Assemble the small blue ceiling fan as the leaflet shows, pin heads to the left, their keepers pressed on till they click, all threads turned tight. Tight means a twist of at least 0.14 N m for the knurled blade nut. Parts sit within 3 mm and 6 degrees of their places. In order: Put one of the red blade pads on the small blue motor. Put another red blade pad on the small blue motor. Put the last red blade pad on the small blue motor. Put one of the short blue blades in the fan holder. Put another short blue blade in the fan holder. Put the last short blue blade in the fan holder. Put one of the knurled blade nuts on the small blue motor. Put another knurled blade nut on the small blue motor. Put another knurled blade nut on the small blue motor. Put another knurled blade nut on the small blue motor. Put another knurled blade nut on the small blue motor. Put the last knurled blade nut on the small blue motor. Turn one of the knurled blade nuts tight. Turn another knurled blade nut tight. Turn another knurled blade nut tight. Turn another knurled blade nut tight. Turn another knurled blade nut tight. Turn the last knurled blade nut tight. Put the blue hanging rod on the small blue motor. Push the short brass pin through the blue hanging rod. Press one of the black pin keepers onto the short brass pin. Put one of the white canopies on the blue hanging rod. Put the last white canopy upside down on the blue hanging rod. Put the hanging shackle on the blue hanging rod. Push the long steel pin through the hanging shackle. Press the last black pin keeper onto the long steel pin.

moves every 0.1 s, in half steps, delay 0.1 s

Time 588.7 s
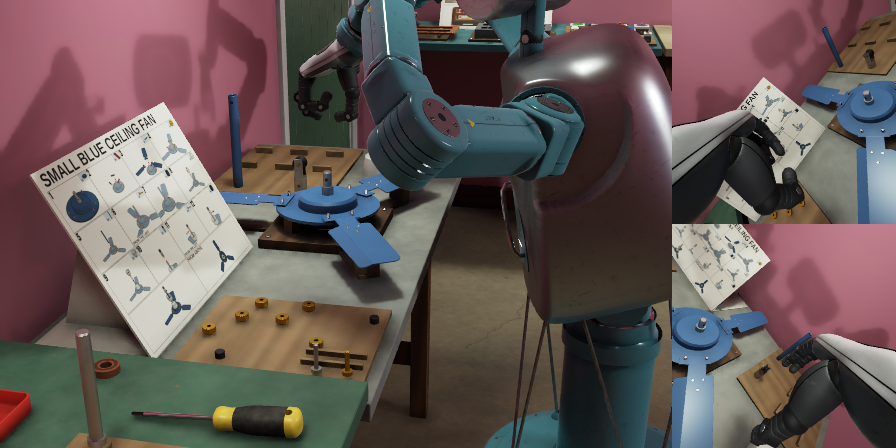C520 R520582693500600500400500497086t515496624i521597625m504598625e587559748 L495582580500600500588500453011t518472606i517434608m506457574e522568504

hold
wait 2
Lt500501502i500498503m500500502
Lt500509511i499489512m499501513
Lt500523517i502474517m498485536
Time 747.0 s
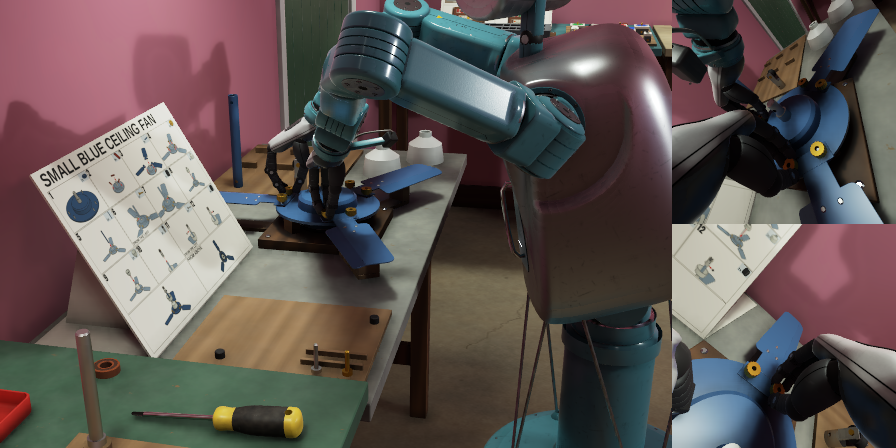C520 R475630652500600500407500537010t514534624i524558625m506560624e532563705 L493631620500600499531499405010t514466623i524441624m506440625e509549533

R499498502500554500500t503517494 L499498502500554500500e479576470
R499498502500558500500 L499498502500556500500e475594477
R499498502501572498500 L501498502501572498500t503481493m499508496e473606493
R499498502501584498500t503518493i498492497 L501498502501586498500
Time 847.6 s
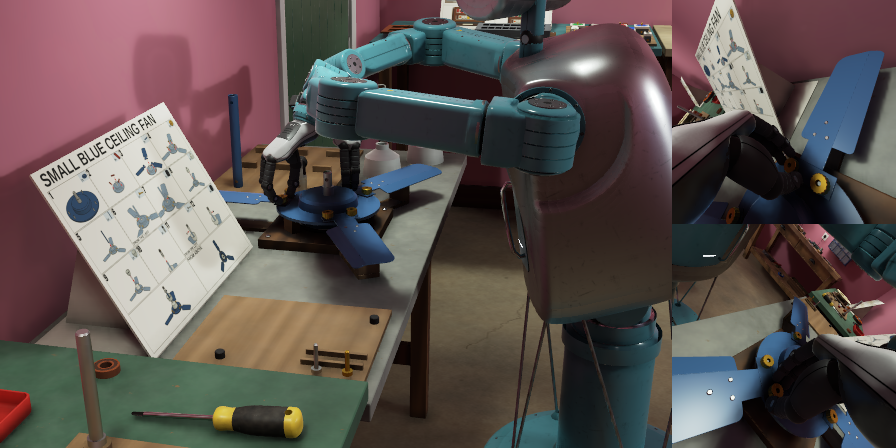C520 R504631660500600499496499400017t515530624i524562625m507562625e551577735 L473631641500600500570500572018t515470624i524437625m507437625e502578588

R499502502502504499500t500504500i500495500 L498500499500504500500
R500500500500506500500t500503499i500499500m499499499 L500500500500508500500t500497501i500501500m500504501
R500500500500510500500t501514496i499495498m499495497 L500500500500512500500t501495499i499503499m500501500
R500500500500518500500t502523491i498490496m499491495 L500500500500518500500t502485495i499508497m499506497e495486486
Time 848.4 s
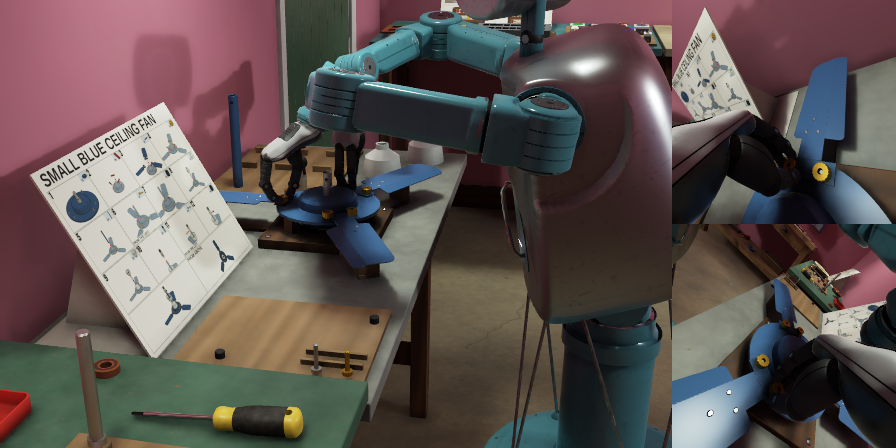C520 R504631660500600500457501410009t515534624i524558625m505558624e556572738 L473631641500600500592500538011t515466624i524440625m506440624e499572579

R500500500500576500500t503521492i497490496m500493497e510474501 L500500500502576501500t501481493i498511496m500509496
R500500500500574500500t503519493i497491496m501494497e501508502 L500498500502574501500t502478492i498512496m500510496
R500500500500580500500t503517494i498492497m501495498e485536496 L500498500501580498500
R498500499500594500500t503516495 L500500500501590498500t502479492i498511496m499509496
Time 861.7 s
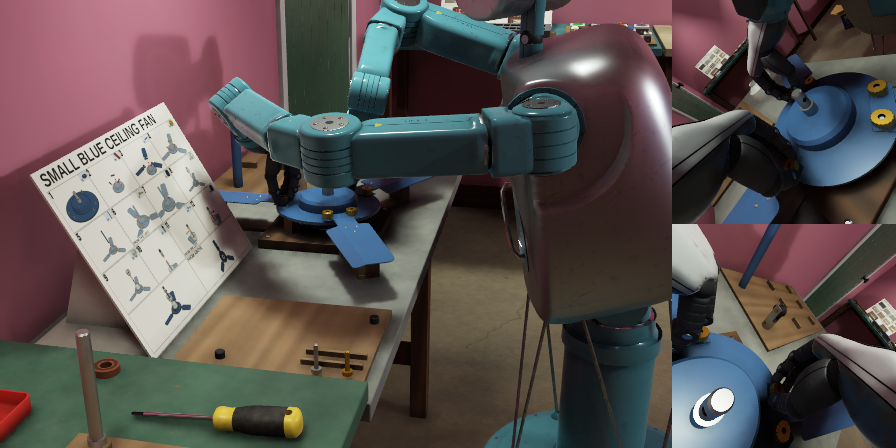C520 R504631660500600500481500598011t514533624i524560625m505559625e531559698 L472631642501600501449501414011t515468624i524441625m506442625e496588564

R499500502501470498500t500499500i500502500m500502500 L502500501498470501500i500498500m500498500
R498500501500442500500t500499500i500502500m500502500e516486527 L500500500498440499500t500500499i500497500m500497500
R498500501500414500500t500499500i500502500m500503500 L501500498500414500500t500501500i500497500
R502500501502406501500 L502500499500406500500t501500500
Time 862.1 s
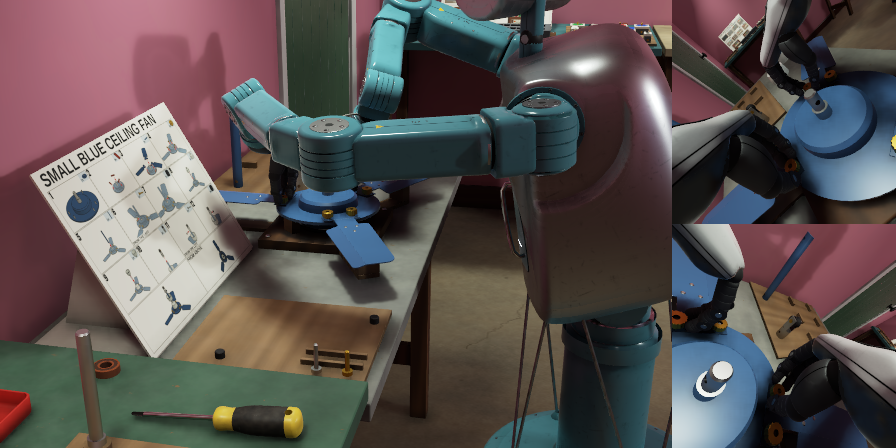C520 R504631660500600500443500582017t514530625i524562625m505562625e534556704 L472631641500600499488499401016t514470624i524438625m506439625e496586554

R502500501502410501500t500500499e536490566 L502500501500410500500
R502500501500412500500 L500502500500412500500e501476480
R501500502500412500500 L501500498502412501500
R499500502498410499500e558506578 L500500500502408501500i500499500m500498500
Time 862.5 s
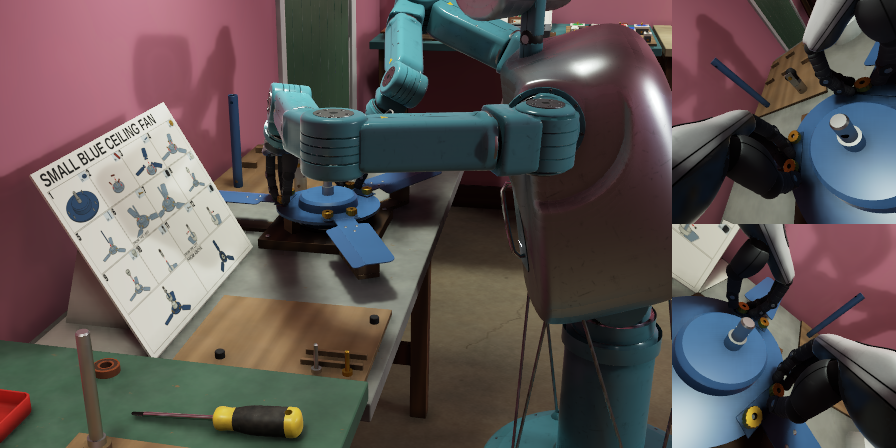C520 R504631660500600501402500522018t514530624i524562625m505563625e543556719 L472631641500600499558500418017t515470624i524437625m506438625e497580549

R500500500498402499500 L499500502500402500500
R500500500500398500500 L499500502500398500500
R499502502500408500500e550504546 L499500502500406500500t500501500
R499500502498420499500i500501500m501501500e536482520 L498500499500418500500m501499500e501494544
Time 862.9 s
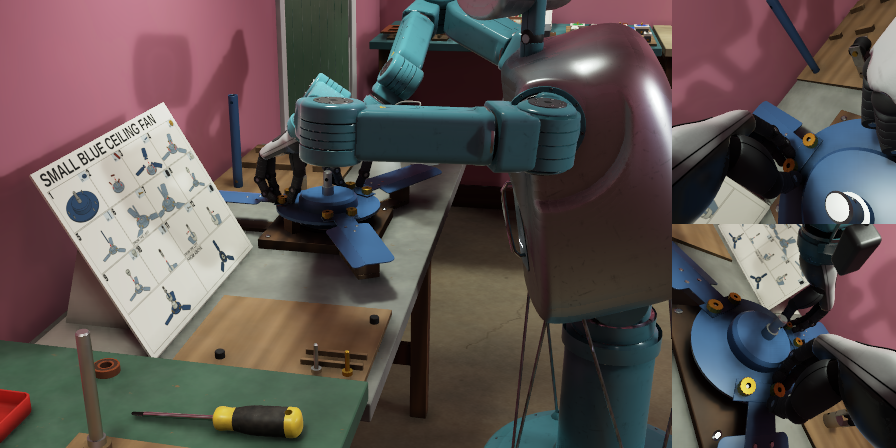C520 R504631660500600501408500461018t515530624i524562625m505563625e555558732 L472631642500600500594500467019t515470624i524436625m506437625e496578560

R500500500499428498500 L501500498500426500500
R496500501498434499500e510506509 L500502500498430499500
R496498501498438501500t500499501e500542516 L501500502498436499500
R498498501500438500500e497570526 L501500502498438499500
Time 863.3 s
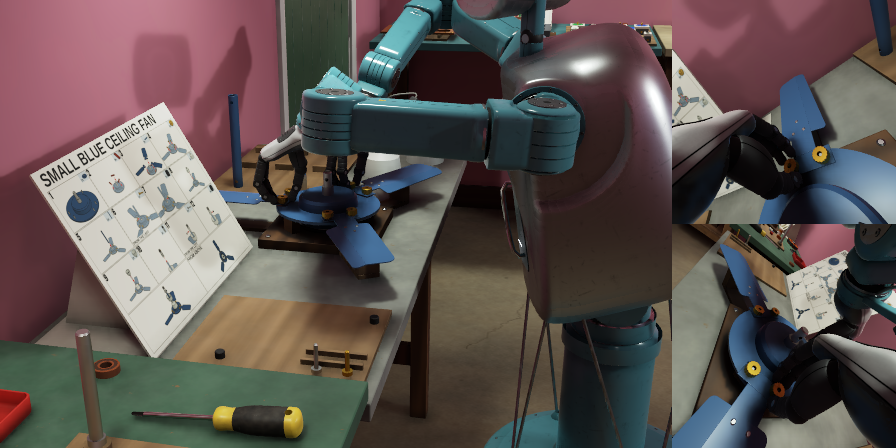C520 R504631660500600500443500418019t514529624i524563625m506563625e557559735 L473631642500600500597500523020t515471624i524436625m506436625e497578572

R500500500500430500500e485590517 L500502500498432499500e516492564
R501502498500416500500m500502501e473596501 L500500500500418500500e522488572
R502502499500418500500 L500498500500422500500
R501502498500450500500m500504501 L500500500498454499500
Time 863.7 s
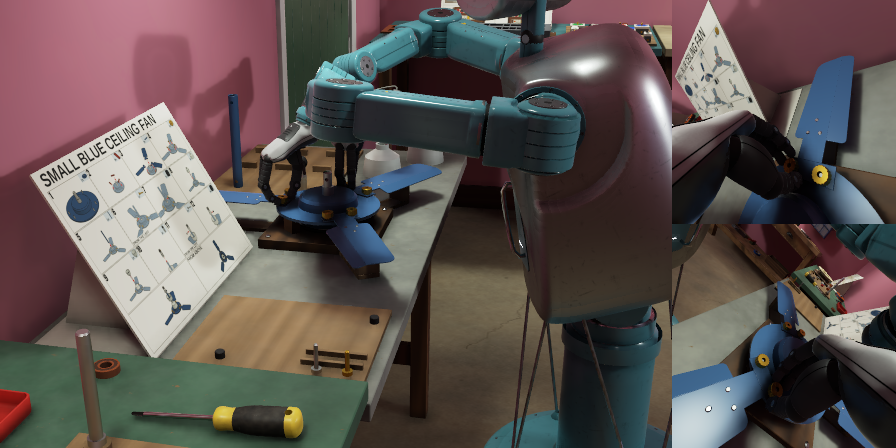C520 R504631660500600500488500401018t514529625i524563625m506561624e553576736 L472631642500600501575499567020t515471624i524436625m507436625e501578586

Rm500504502
Rm500505502 L501500498499498502500
L500500500
hold
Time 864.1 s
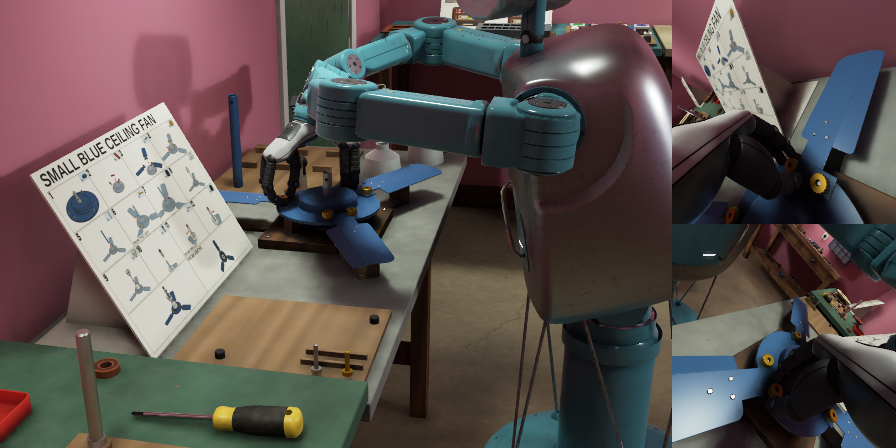C520 R504631660499600499496499400019t514529625i524563625m506563625e552577735 L473631641500600500570500572020t515471624i524436625m507436625e502578588

Rt501505500i500497501m500498501 Lt500497500i500504500m500503500
R500504500502502499500t501506500m500496501 L498500499500504500500t500496500i500505500m500504500
R500504500502504499500i500495500m500496500 L498502499500506500500t500496500i500505500m500505500
R500502500500506500500t501505499i499499499m500499499 L500502500500506500500t500499500i499501500m500501500
R500502500500512500500t501510496i499497498m500498497 L500500500500510500500t501488496i498505498m500504498
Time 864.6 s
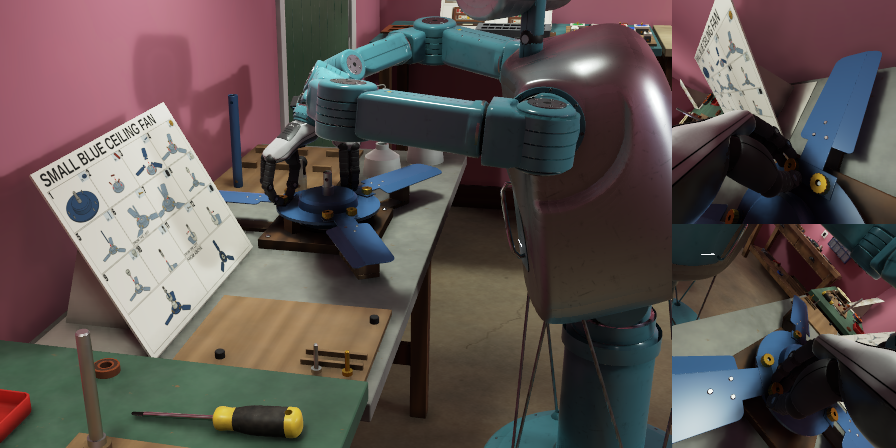C520 R504631660500600500494500400013t515532625i525561626m506559626e552577735 L472631641500600500572500570014t515469624i524440626m507439625e502578588

R500502500500520500500m500498498 L500500500500518500500t502479492i498510496m499508495
R501500498500530500500t501508497 L500500500500532500500t502476491i498512496m499511495e492476475
R501500498500552500500t502513496i499494498m500496498 L498500499500552500500t502476490i498513495m499511495e489464456
R500500500500568500500t504521493i498490497m500492497e526456511 L499500498501568498500t502476490m500512495
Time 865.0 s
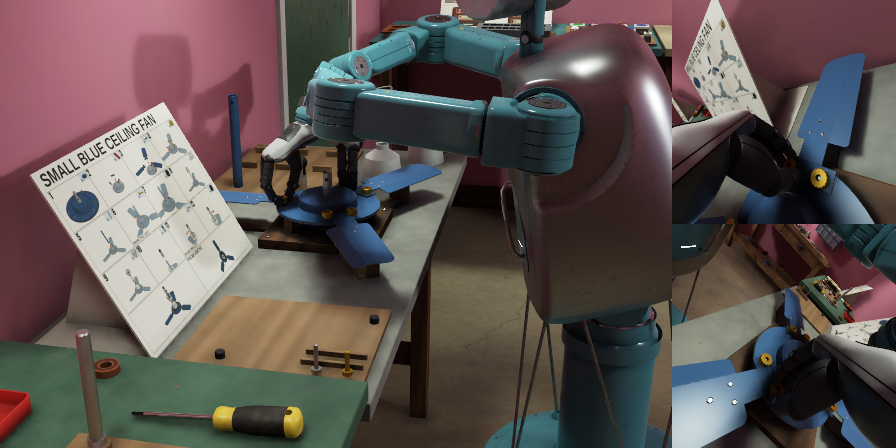C520 R504631660500600500475500403012t514533624i524561625m506560624e555574737 L472631642499600500583501555011t516466624i524441625m506440624e500574582

R500500500500574500500t504524491i498489496m499491496 L501500498501574498500m500511495
R501500498501576498500t505525490i498488496m499490496e508472500 L498500499500576500500t501477491m500510496
R501500498501576498500t505523491i498489496e498510501 L498500499500576500500t500478492i498511496
R499500498500580500500t506522491m500491496e483538495 L500500500500580500500t499479492m499509496
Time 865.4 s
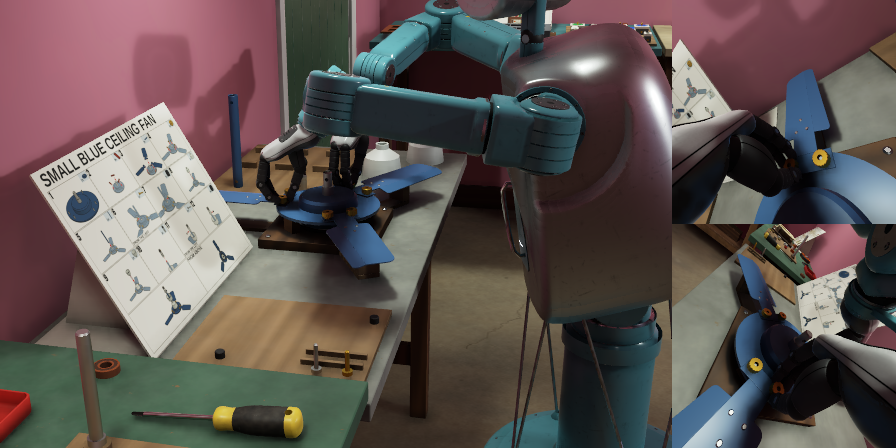C520 R504631660501600501429501430010t512535623i524560625m506559624e557569738 L472631641500600499600500504011t518466624i524441625m506441624e497572568

R499500498499592502500t507521492i498491497 L500500500502590499500t498480493i498510497m499507497
R499500498499600502500t508519493i498492497m500493497 L498500499502598499500t497483494i498509497m500506498
R497498497500602500500t509518493m500494497 L499500502502600499500t497484494m501505498
R496498499500598500500t510517494i498493497e430490430 L499500502500598500500t495486495i498509497m501503499
